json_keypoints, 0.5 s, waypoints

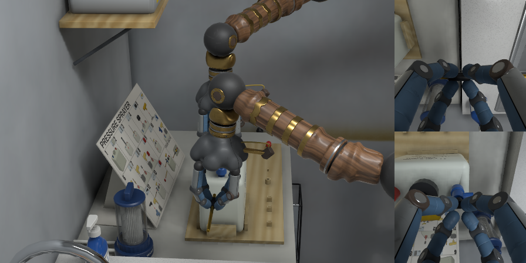R 557 360 274, -3 6 -100, 36 93 5, 14, tips 0 -18 176, 15 0 175, 0 16 175, -15 0 175. L 475 542 235, 11 5 -99, -93 35 -8, 17, tips 0 18 178, 18 0 178, -1 -18 178, -19 -1 178. Base. Camera -191 1672 1084, 47 -76 -45, -86 -52 -3
{"right": {"points": [560.2, 352.8, 393.8, 550.5, 344.4, 273.3, 563.0, 376.5, 275.0], "thumb": [0.0, -18.0, 176.1], "index": [15.1, -0.3, 175.3], "middle": [0.2, 16.1, 175.0], "ring": [-15.0, 0.0, 175.4]}, "left": {"points": [462.2, 535.9, 354.3, 457.7, 548.7, 233.6, 492.3, 535.6, 236.7], "thumb": [0.0, 18.4, 178.2], "index": [18.1, 0.5, 178.3], "middle": [-0.8, -18.3, 178.0], "ring": [-18.5, -0.6, 178.3]}, "base": [0.0, 0.0, 0.000]}

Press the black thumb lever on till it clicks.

{"right": {"points": [560.3, 353.1, 387.5, 553.1, 351.4, 267.3, 560.4, 370.0, 268.2], "thumb": [0.0, 1.8, 166.8], "index": [-11.2, -0.3, 160.5], "middle": [0.3, -9.2, 161.3], "ring": [11.5, -0.3, 160.4]}, "left": {"points": [462.2, 536.1, 354.5, 464.6, 546.1, 234.4, 485.4, 538.3, 236.3], "thumb": [-1.0, 14.5, 176.2], "index": [13.0, -3.7, 175.6], "middle": [3.4, -13.6, 175.6], "ring": [-12.7, 4.2, 175.4]}}
